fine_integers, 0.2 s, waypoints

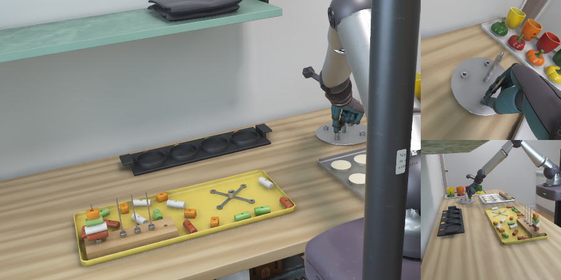R 679 -225 866, 25 10 -96, 38 -93 0, 0, tips 15 41 125, 17 54 125, 6 44 67, -10 40 59, -22 41 54. Base. Camera -553 526 1498, 87 -26 -41, -32 -94 -9
67928,-22474,86602,-30038,-5914,-4076,0,1509,4109,12458,1656,5448,12519,644,4416,6736,-1008,3997,5928,-2166,4061,5389,0,0,0

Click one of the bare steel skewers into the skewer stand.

67907,-22544,85892,-30042,-5911,-4072,0,1614,4958,12190,1760,4783,12338,642,4413,6530,-998,4048,5860,-2135,4096,5325,-7,0,-1
